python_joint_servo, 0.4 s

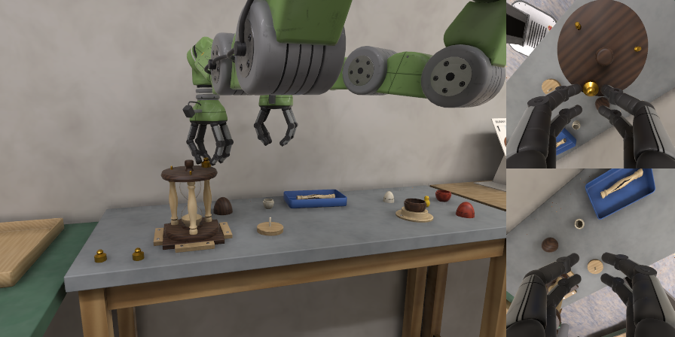R joints -2 15 71 27 121 148 -93, 592 -175 227, 0 1 -100, -82 -58 0, 32, tips 19 -24 146, 18 24 146, -18 24 146, -18 -23 146. L joints -18 32 46 28 50 -135 -88, 620 25 192, -1 0 -100, 91 41 0, 27, tips 19 22 147, 18 -22 147, -18 -21 146, -18 21 147. Torso joints 829. Base. Camera -131 440 334, 79 -58 -20, -60 -80 -1
right.servo_j([-0.042, 0.258, 1.236, 0.473, 2.105, 2.575, -1.615])
right.gripper.move(0.032)
right.move_thumb(0.019, -0.024, 0.146)
right.move_index(0.018, 0.024, 0.146)
right.move_middle(-0.018, 0.024, 0.146)
right.move_ring(-0.018, -0.023, 0.146)
left.servo_j([-0.311, 0.561, 0.810, 0.482, 0.880, -2.358, -1.530])
left.gripper.move(0.027)
left.move_thumb(0.019, 0.022, 0.147)
left.move_index(0.018, -0.022, 0.147)
left.move_middle(-0.018, -0.021, 0.146)
left.move_ring(-0.018, 0.021, 0.147)
torso.move(0.829)
base.move(0.000, 0.000, 0.000)

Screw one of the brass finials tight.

right.servo_j([-0.042, 0.258, 1.237, 0.472, 2.105, 2.576, -1.616])
right.move_thumb(0.019, -0.025, 0.146)
right.move_middle(-0.018, 0.023, 0.146)
left.servo_j([-0.288, 0.586, 0.878, 0.319, 0.797, -2.229, -0.832])
left.gripper.move(0.006)
left.move_thumb(0.019, 0.016, 0.147)
left.move_index(0.018, -0.017, 0.147)
left.move_middle(-0.018, -0.016, 0.147)
left.move_ring(-0.018, 0.016, 0.147)
